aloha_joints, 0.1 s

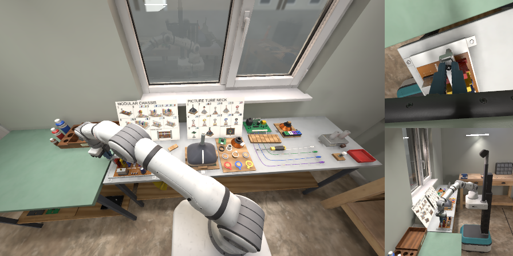R joints -59 64 52 0 64 -18, 438 619 104, 1 0 -100, 98 -22 1, 8. Torso joints 479. Base. Camera 4 145 771, 69 -4 -72, -5 -100 0
[-1.025, 1.109, 0.912, -0.008, 1.116, -0.320, 0.07, 0.479, 0.000, 0.000, 0.000]

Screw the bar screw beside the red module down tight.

[-1.024, 1.112, 0.908, -0.007, 1.114, 0.193, 0.00, 0.479, 0.000, 0.000, 0.000]
